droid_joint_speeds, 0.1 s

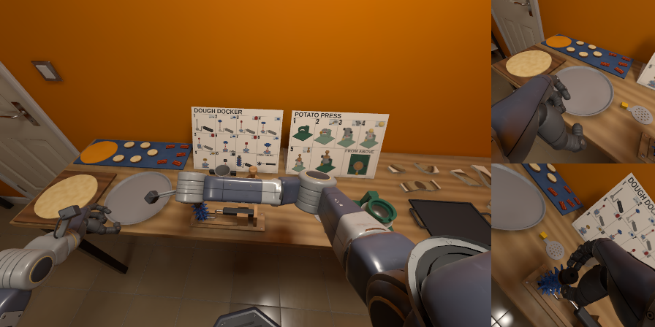R joints 3 62 -80 85 26 -86 74, 501 72 145, 0 -1 -100, 100 7 0, 33, tips 16 23 124, 24 71 125, 6 71 125, -10 42 58, -22 41 53. L joints 104 51 -100 116 41 -48 64, 465 314 170, 37 -49 -79, -81 -59 -1, 29, tips 16 -16 107, 16 -77 107, 6 -44 74, -10 -40 66, -22 -39 60. Torso joints 691. Base. Head -12 46. Camera 112 -15 694, 68 -15 -72, -21 -98 0

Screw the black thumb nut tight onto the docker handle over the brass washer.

[0.60, 0.04, -0.09, 0.08, 0.91, 1.20, -2.11, 0.64, 0.000, 0.000, 0.000, 0.000, 0.000, 0.000, 0.000, 0.009, 0.000, 0.000, -0.011, 0.003, 0.004, -0.005, 0.019, 0.00, 0.00, 0.00, -0.01, 0.01, 0.01, -0.01, 0.69, 0.000, 0.000, 0.000, 0.000, 0.000, 0.000, 0.000, 0.000, 0.000, 0.000, 0.000, 0.000, 0.000, 0.000, 0.000, 0.000, 0.000, 0.000, 0.00, 0.00, 0.00]
